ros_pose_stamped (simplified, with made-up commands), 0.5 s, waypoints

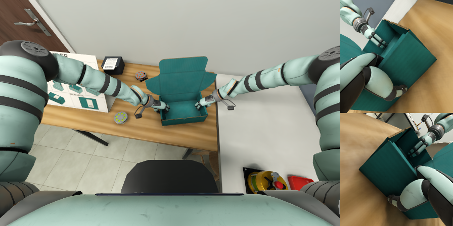R 476 -180 16, 9 8 -99, -8 99 7, 3, tips 12 31 102, 18 47 104, 4 48 104. L 449 43 23, 10 -9 -99, -11 99 -10, 18, tips 13 -25 103, 17 -55 104, 3 -56 103. Base. Head 0 53. Camera 121 2 581, 50 0 -87, 0 -100 0
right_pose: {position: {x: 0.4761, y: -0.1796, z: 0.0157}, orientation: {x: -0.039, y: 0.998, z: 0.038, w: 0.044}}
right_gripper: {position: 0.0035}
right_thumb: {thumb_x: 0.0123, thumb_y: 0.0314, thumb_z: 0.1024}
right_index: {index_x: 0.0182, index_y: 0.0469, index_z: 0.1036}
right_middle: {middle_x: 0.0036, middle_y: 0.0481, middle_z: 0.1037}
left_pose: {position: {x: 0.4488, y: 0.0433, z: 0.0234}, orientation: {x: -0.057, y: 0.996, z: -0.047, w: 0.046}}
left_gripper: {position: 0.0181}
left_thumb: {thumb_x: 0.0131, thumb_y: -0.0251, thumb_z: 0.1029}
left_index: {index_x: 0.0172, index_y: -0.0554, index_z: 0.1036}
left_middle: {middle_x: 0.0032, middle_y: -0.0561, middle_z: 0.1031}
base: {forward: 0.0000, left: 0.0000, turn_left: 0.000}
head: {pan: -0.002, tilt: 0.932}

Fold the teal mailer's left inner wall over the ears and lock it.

right_pose: {position: {x: 0.4759, y: -0.1807, z: 0.0051}, orientation: {x: -0.040, y: 0.997, z: 0.042, w: 0.042}}
right_gripper: {position: 0.0000}
right_thumb: {thumb_x: 0.0158, thumb_y: 0.0517, thumb_z: 0.0931}
right_index: {index_x: 0.0169, index_y: 0.0340, index_z: 0.0979}
right_middle: {middle_x: 0.0039, middle_y: 0.0417, middle_z: 0.1012}
left_pose: {position: {x: 0.4490, y: 0.0470, z: 0.0207}, orientation: {x: -0.055, y: 0.995, z: -0.074, w: 0.046}}
left_gripper: {position: 0.0002}
left_thumb: {thumb_x: 0.0151, thumb_y: -0.0488, thumb_z: 0.0944}
left_index: {index_x: 0.0174, index_y: -0.0422, index_z: 0.1000}
left_middle: {middle_x: 0.0042, middle_y: -0.0481, middle_z: 0.1014}
base: {forward: 0.0000, left: -0.0001, turn_left: 0.000}
